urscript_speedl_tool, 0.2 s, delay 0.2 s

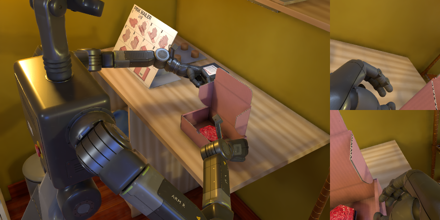R 263 814 936, -9 64 76, 99 0 11, 19, tips 17 30 124, 21 64 126, 3 64 126, -13 65 121, -28 67 110. L 193 760 1237, 48 44 -76, -85 0 -53, 16, tips 15 -31 124, 24 -62 125, 6 -62 125, -10 -40 66, -22 -39 60. Base. Camera 1797, 2 58 81, 100 -4 0

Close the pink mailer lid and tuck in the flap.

speedl(in_tool([-0.009, 0.000, 0.006, 0.00, 0.00, 0.00]), a=5) # right
rq_move(201) # right
set_thumb([-0.008, -0.002, 0.001]) # right
set_index([0.000, 0.000, 0.000]) # right
set_middle([0.000, 0.000, 0.000]) # right
set_ring([0.000, 0.000, 0.000]) # right
set_little([0.000, 0.000, 0.000]) # right
speedl(in_tool([0.002, 0.002, 0.000, 0.00, 0.00, 0.00]), a=5) # left
rq_move(213) # left
set_thumb([0.000, 0.000, 0.000]) # left
set_index([0.000, 0.000, 0.000]) # left
set_middle([0.000, 0.000, 0.000]) # left
set_ring([0.000, 0.000, 0.000]) # left
set_little([0.000, 0.000, 0.000]) # left
set_base([0.000, 0.000, 0.00])
